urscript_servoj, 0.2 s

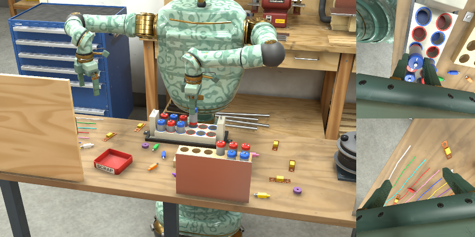R joints 119 89 -107 124 -125 115 -145, 348 -411 178, 0 0 -100, 62 78 0, 110. L joints 102 16 -101 119 118 -94 41, 338 18 117, 0 0 -100, 100 0 0, 31. Torso joints 340. Base. Camera 1828 294 917, -85 -19 -49, -21 98 -1
servoj([2.0776, 1.5517, -1.8725, 2.1652, -2.1798, 2.0097, -2.5251]) # right
rq_move(0) # right
servoj([1.7775, 0.2815, -1.7706, 2.0783, 2.0516, -1.6465, 0.7098]) # left
rq_move(183) # left
set_torso([0.340])
set_base([0.000, 0.000, 0.0000])

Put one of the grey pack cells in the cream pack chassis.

servoj([2.0756, 1.5508, -1.8741, 2.1647, -2.1794, 2.0062, -2.5230]) # right
servoj([1.7269, 0.2813, -1.7784, 2.0680, 2.0010, -1.6505, 0.7112]) # left
rq_move(254) # left
